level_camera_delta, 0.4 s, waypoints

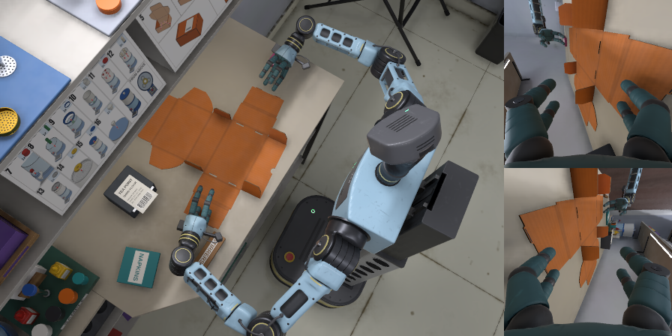R 125 1403 810, -55 34 -76, -20 -94 -28, 90, tips 19 -53 131, 19 53 131, -19 53 131, -19 -53 131. L -81 1419 384, 25 37 89, -10 93 -36, 90, tips 18 53 131, 19 -53 131, -19 -53 131, -19 54 131. Base. Camera 1491, 5 94 33, 100 -5 0

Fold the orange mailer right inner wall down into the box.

R493502518500506500501t500499499i500501500m500501500r500499500 L484516499500494500501t500500500i500500500m500500500r500500500 B500500500
